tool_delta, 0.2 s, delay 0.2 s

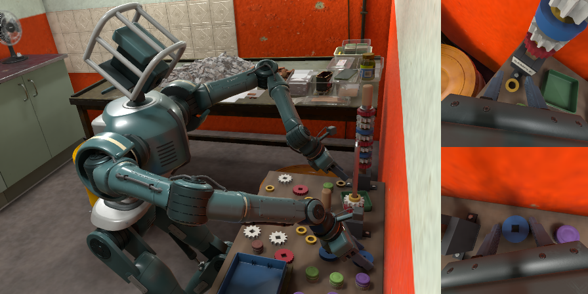R 280 723 717, 66 75 2, 2 0 -100, 56. L 323 694 1060, 67 74 3, 6 -2 -100, 42. Base. Camera 741, -5 46 89, 99 12 0

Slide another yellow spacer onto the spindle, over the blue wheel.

R503500497500500500488 B500500500
